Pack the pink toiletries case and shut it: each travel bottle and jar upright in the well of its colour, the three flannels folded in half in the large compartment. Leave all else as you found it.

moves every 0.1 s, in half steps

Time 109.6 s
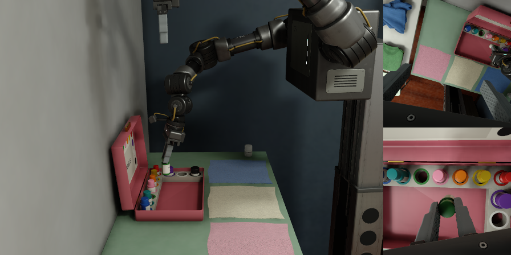C517 R473647618470595494479500598023e514557677 L483529546500600500495500600110e546467536

R461498420500498500500e505502405
R463500428500498500500e509502407
R465506441e514504413
R464514461
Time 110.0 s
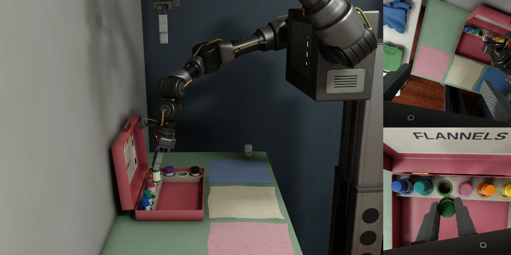C517 R465648603470595494478500598023e516557657 L483529545500600500495500600110e546467536

R467520476
R473526489
R479530495
R488532501
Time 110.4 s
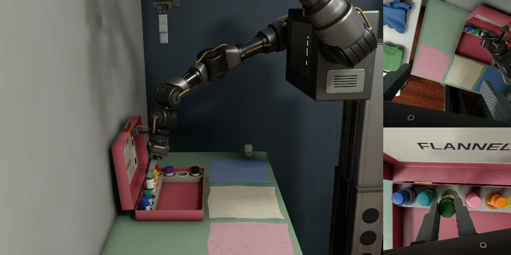C517 R460653601470595493478500598023e520561645 L483529546500600500495500600110e546467536

R494528499499498503500
R498528501
R498524501
R500518500
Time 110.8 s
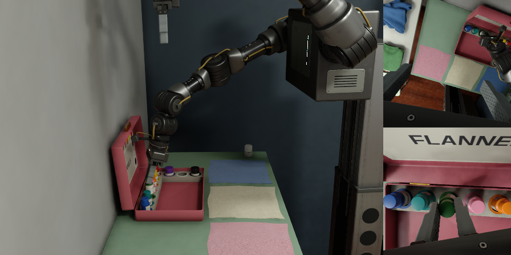C517 R459659601470595493478500597023e524566641 L483529546500600500495500600110e546467536

R500510500
hold
hold
hold
R500500500
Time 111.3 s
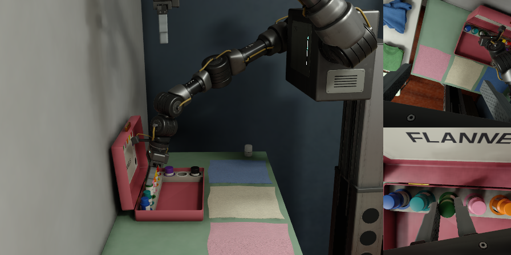C517 R459660601470595493478500597023e525567639 L483529546500600500495500600110e546467536

hold
R502502499
R502502499
R502504499
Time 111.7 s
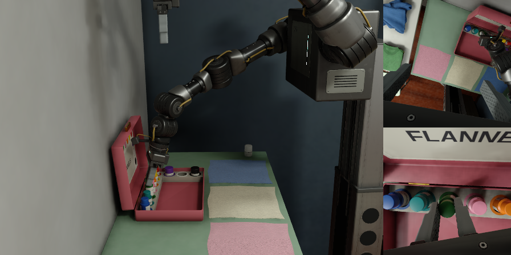C517 R459660601469595493478500597023e525567639 L483529546500600500495500600110e546467536

R500506500
R500510500
R499510498e530516455
R497512495e525516466
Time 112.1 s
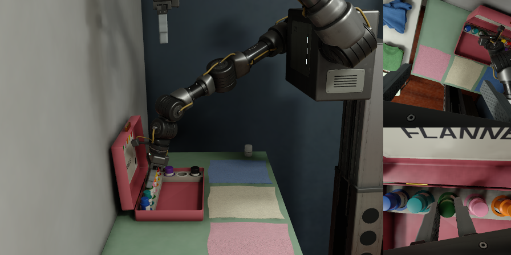C517 R459663600470595493478500598023e529570634 L483529546500600500495500600110e546467536

R501516497e512512489
R502518503e506512501
R502516503e509514496
Re508510494
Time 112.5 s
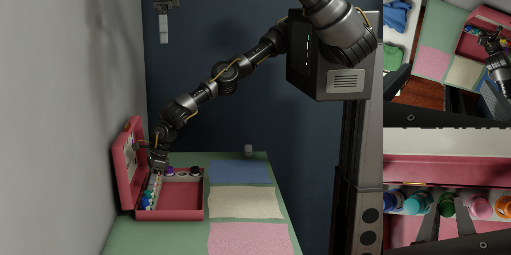C517 R459666601470595493478500597023e531573632 L483529546500600500495500600110e546467536

hold
R500500500
hold
hold
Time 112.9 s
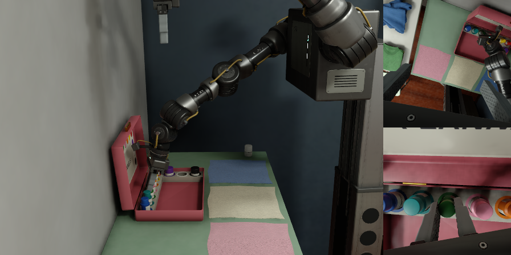C517 R459666600469595493478500598023e532573631 L483529546500600500495500600110e546467536

R500500500500500500512
hold
R501500502
hold
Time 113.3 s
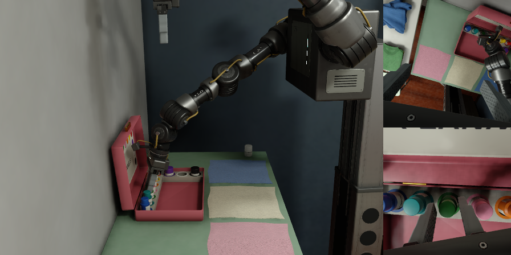C517 R459666601470595493478500598035e532573631 L483529546500600500495500600110e546467536

hold
R500500500
hold
hold
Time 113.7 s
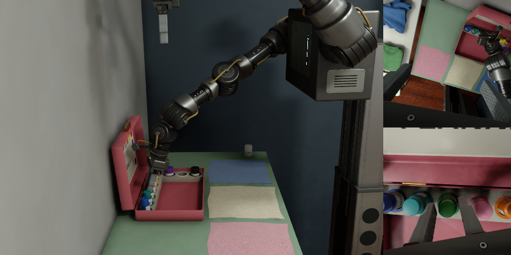C517 R459666601469595493478500598035e532573631 L483529546500600500495500600110e546467536

R500494500e493492504
R501488502e483482514
R503478505e460466541
R509468506e449456564
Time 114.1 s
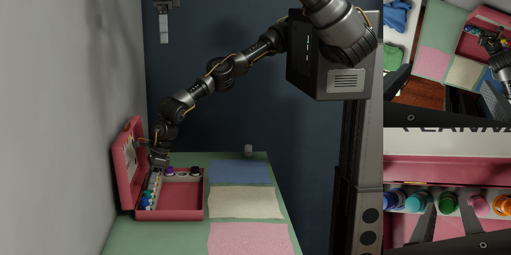C517 R460663601469595493478500598035e528569635 L483529545500600500495500600110e546467536

R519462514e444452584 Le501502502
R533466524499500498500
R549476540
R561484551
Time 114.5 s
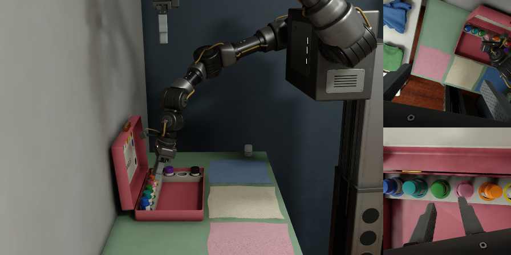C517 R468657607469595493478500598035e517561655 L483529546500600500495500600110e546467536

R569492559502498496500
R569498562503496493503
R567502566502492492500e491486576
R564506570503490491504e496490573
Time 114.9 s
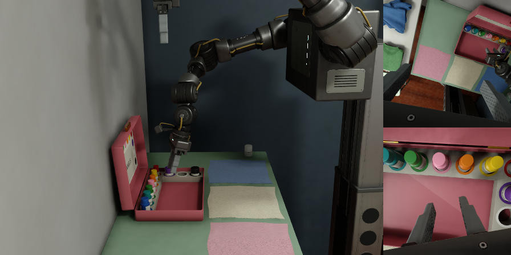C517 R481655620473596493474500596039e514558674 L483529546500600500495500600110e546467536

R565508574507490488500e502494574
R562508574505490487500e504496567
R562508574505490487500e506492566
R562508574505488487504e508494562
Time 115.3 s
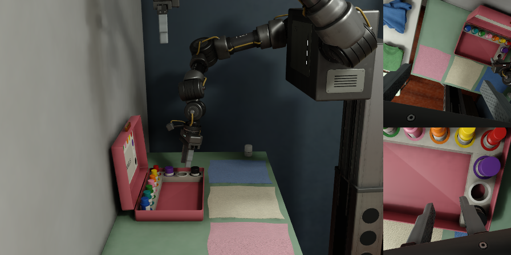C517 R495657636481598495466498594043e514556689 L483529546500600500495500600110e546467536

R561508572505488489500e511494563
R561506572505488489500
R562506574505490487500
R561506572505490487504
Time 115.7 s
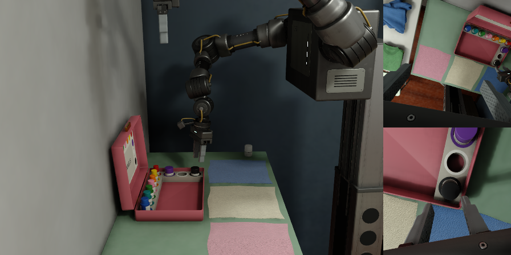C517 R507658651489599497458498591047e517555703 L483529546500600500495500600110e546467536

R561506572505488489500
R561506572505488489500
R561506572504488488500e522492553
R561506572504488488504
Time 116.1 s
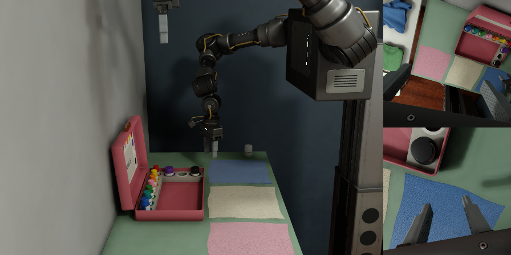C517 R520659667497600500450499587051e522554716 L483529546500600500495500600110e546467536

R560504571505490489500
R563504571507490488500
R563504571505490489500
R563504568505490489500e541508557
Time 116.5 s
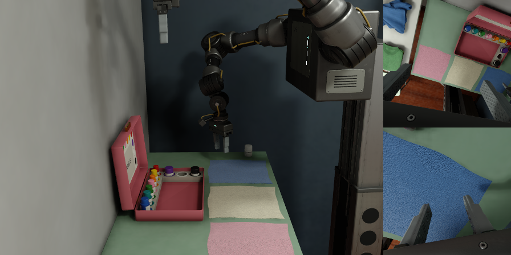C517 R533660682505600503444500583051e528554727 L483529546500600500495500600110e546467536

R563506568504490492500e549514558
R565506567505490494500
R567504566505492494500
R567504566505492494500e555510552
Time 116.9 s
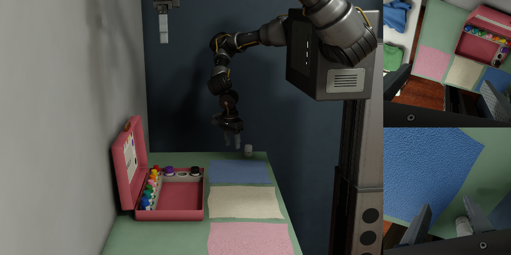C517 R547661697509599508438500579051e538556739 L483529546500600500495500600110e546467536

R567504566505492494500e564512558
R565506564504492495500
R560508561504494495500
R554512555504494495500
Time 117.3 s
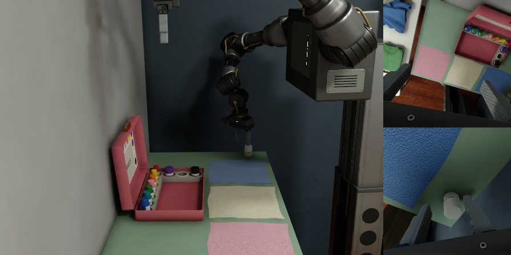C517 R560663710513599511434500575051e552557751 L483529546500600500495500600110e546467536

R540518541502494496500
R525524526503496498500
R515526514e518520505
R505524504e515520504
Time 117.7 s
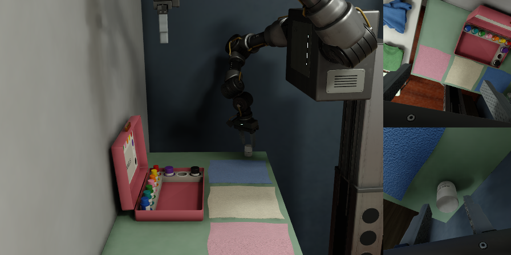C517 R565668715514598513432500573051e558560754 L483529546500600500495500600110e546467536

R500516500
R499508498
R500504500
hold
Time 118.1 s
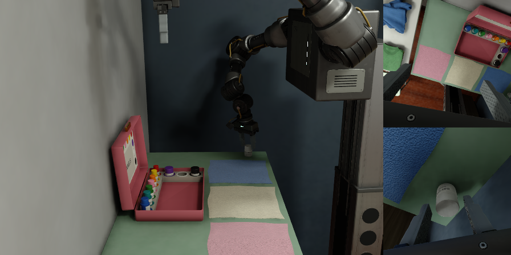C517 R565670715514598513432500573051e558562754 L483529546500600500495500600110e546467536

hold
hold
R500498500500500500497
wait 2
R502500499500500500497
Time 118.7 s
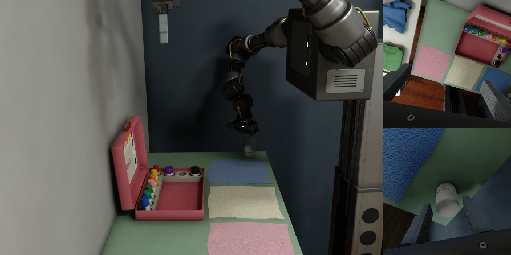C517 R565670715514598513432500573045e559561754 L483529546500600500495500600110e546467536

hold
R500500500500500500497
hold
R500500500500500500497
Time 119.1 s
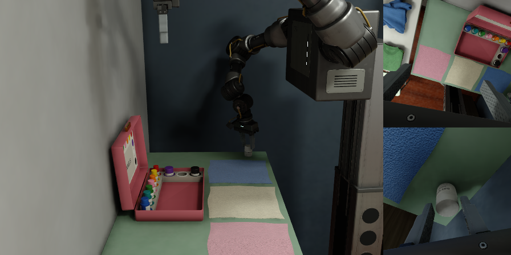C517 R565670715514598513432500573039e559562754 L483529546500600500495500600110e546467536

hold
R500500500500500500497
hold
R500500500500500500497
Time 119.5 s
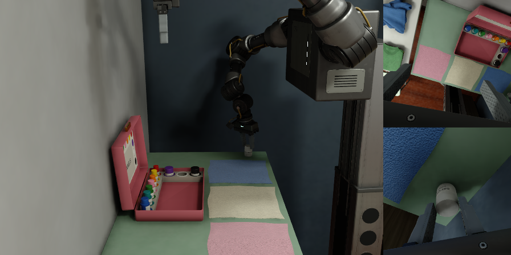C517 R565670715514598513432500573034e559562754 L483529546500600500495500600110e546467536

hold
R502500499500500500497
hold
R500500500500500500497
R500500500500500500497
R500500500500500500497
hold
R500500500500500500497
hold
R499498498
R499494498
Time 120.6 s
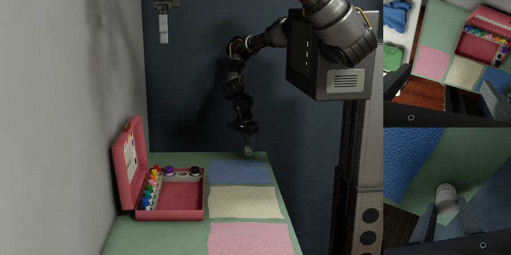C517 R565670715514598513432500573033e559562754 L483529546500600500495500600110e546467536

R495488496
R489480491
R478476481500502500500
R465472470500506500500
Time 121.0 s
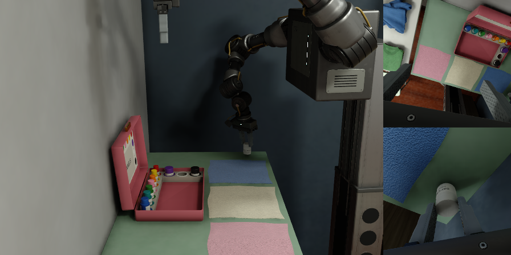C517 R563666713514598513432500574033e556560753 L483529546500600500495500600110e546467536

R450472459500508500500
R436474452500508500500
R432476450500508500500
R430476446500510500500e437486451
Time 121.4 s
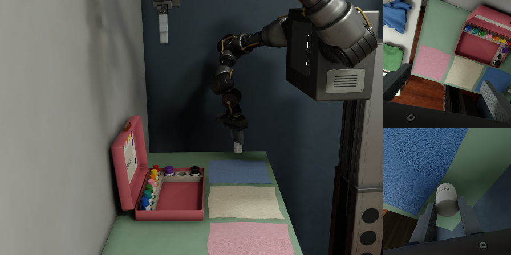C517 R550660703515598512437500578033e546559746 L483529546500600500495500600110e546467536

R430476446500510500500
R430476446500508500500
R430476446500508500500
R430478446500508500500
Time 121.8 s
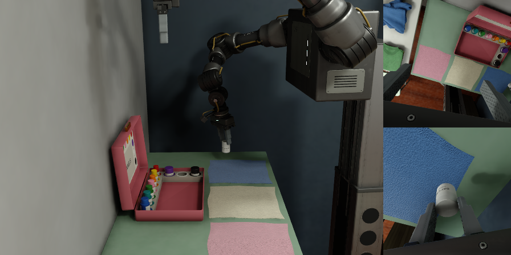C517 R535655692515598511442500582033e534556735 L483529546500600500495500600110e546467536

R430482446500508500500e447474437
R430486443500508500500e448470434
R431490441500506500500e455482434
R432496440500506500500
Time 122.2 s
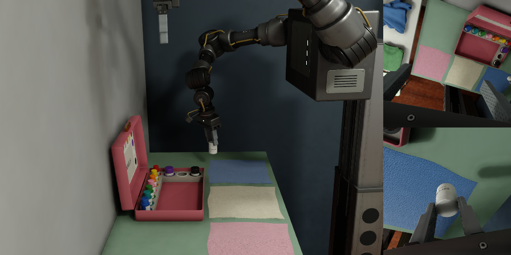C517 R521652680516598510447500585033e524551721 L483529546500600500495500600110e546467536

R430498439
R430500439500504500500
R432500440501504502500
R431500438501504502500
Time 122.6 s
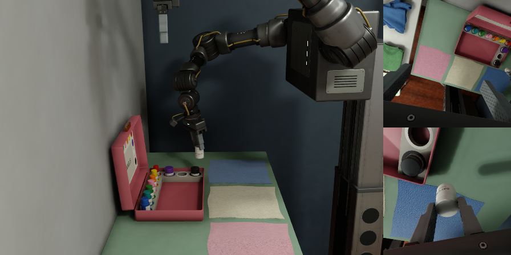C517 R506652667517598510450500587033e517552705 L483529546500600500495500600110e546467536

R434500441498504501500
R436502442498504501500
R447510451501504502500
R459518460
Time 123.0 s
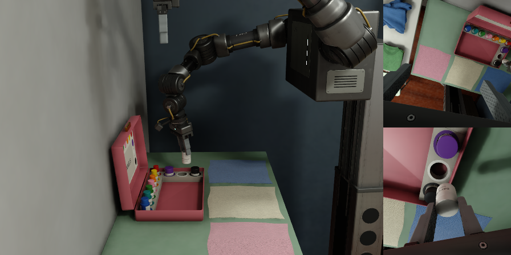C517 R493653655517598509453500588033e514554688 L483529546500600500495500600110e546467536

R473524475
R488530486
R497532495
R499528498
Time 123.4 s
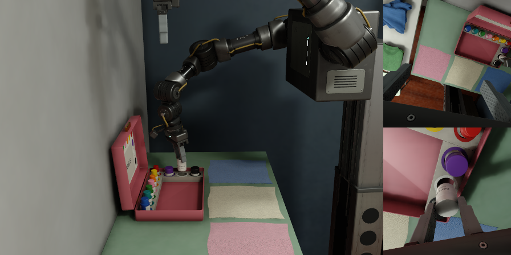C517 R489659651517598509453500588033e514558680 L483529546500600500495500600110e546467536

R500522500
R500514500
R500506500498502501500
R500502500
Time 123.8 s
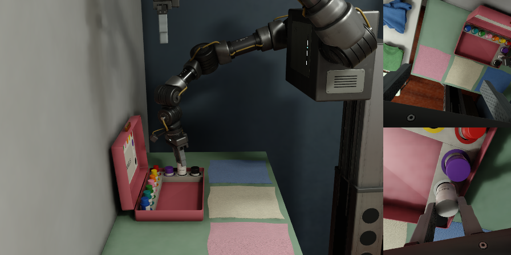C517 R489662650517598509453500588033e515561679 L483529546500600500495500600110e546467536

R500500500500500500500
hold
hold
R501500502
hold
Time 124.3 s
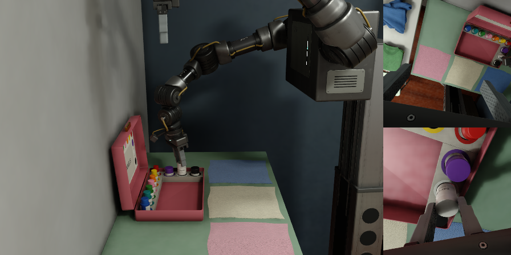C517 R489663651517598509453500588033e515561679 L483529546500600500495500600110e546467536

hold
R501502502
R501506502
R501508502
R502508499
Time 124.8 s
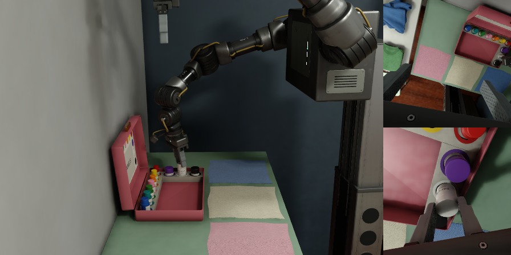C517 R489664651517598509453500588033e515562679 L483529546500600500495500600110e546467536

R502510499e499502491
R500514500e501504487
R498516501
R500516500
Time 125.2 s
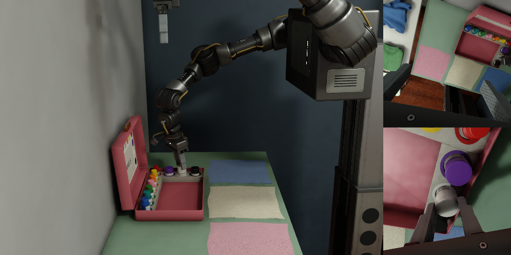C517 R489667651517598509453500588033e515563677 L483529546500600500495500600110e546467536

R501512497
R500506500
hold
R500500500
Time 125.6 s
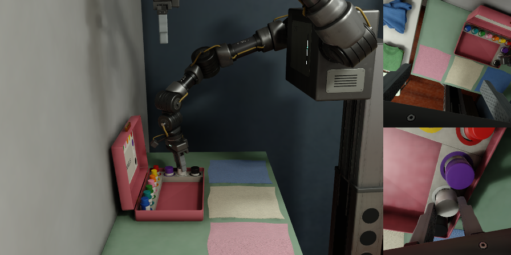C517 R489668651517598509453500588033e516564676 L483529546500600500495500600110e546467536

hold
R502500499500500500510
hold
hold
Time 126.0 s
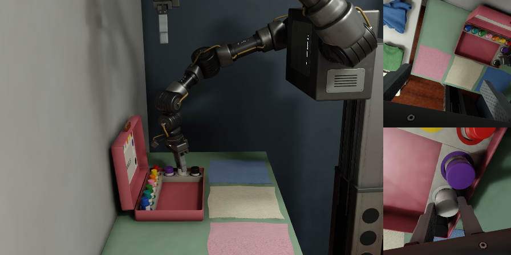C517 R489668651517598509453500588038e516564676 L483529546500600500495500600110e546467536

hold
hold
hold
R500494500 L503508501
R500486500 L507516500
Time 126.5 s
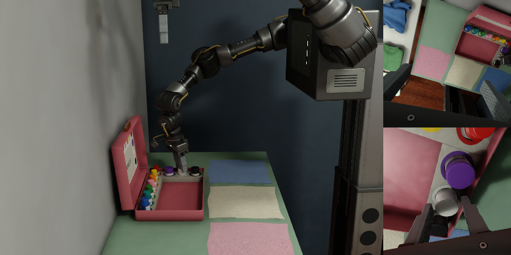C517 R489668651517598509453500588043e516564676 L483530546500600500495500600110e546467535

R500474500 L513532498e510500464
R502464499 L520546501500502500500e510504450
R508460497500496500500 L529560504500506500500e505512439
R515464494498492501500 L532566508501512502494
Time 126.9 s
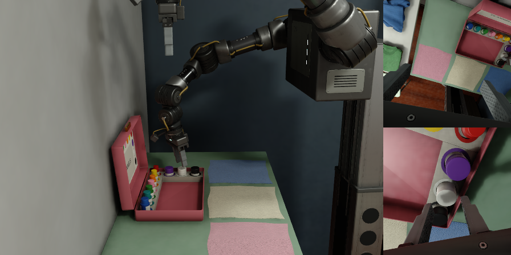C517 R490661651516598509452500588043e514559680 L487539546500600499497501600110e548468525

R527474489498488501500 L535572512501520502500
R533484488498484501500 L538572517502526499491
R538492484496480501500 L541574521502530499500
R539494483496480501500 L541576521500534500495
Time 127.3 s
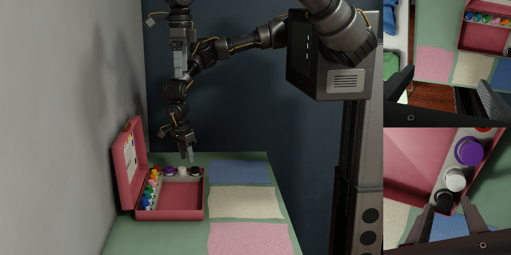C517 R496657648514599509442501582043e514556685 L495555550500600500515500599098e546474514

R540494485497480502500 L541576521500534500500e490524478
R542494484497478502500 L541574521500534500496e488522486
R542494484497478502500 L541574521500534500500e483528490
R542494484497480502500e498492501 L541576521502534499495e480532492
